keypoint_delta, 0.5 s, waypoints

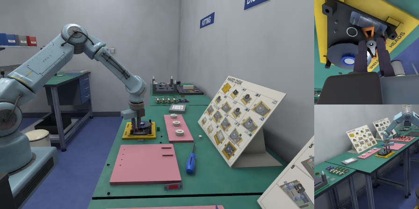R -94 355 828, 0 100 -1, -80 0 -60, 16. Base. Camera 1219, 0 29 96, 100 0 0

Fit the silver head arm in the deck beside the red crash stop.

R499500499514499511490500493 B499500500
